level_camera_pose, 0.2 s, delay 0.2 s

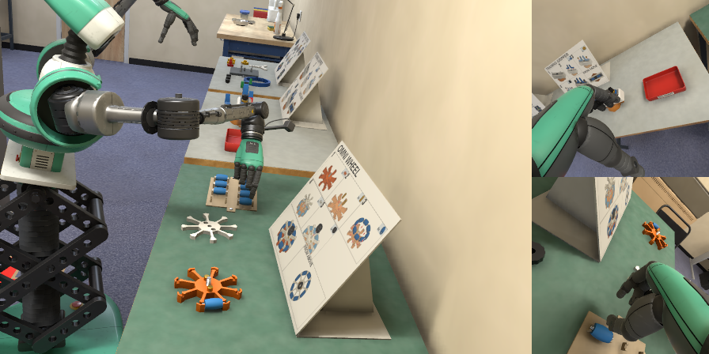R 39 596 1345, 0 100 -1, 3 -1 -100, 17, tips 15 25 124, 15 69 126, 6 44 74, -10 40 66, -22 39 60. L -268 315 1912, 0 100 0, -94 0 -33, 96, tips 15 12 123, 21 -106 124, 4 -106 125, -13 -107 122, -28 -104 102. Base. Camera 663, 5 38 92, 99 -13 0
R510649586500600499503499400017t500500500i500500500m500500500r500500500l500500500 L433579728500600500406500467096t500500500i500500500m500500500r500500500l500500500 B500500500

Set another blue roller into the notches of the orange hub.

R507656594500600500502500400016m500499499l501500499
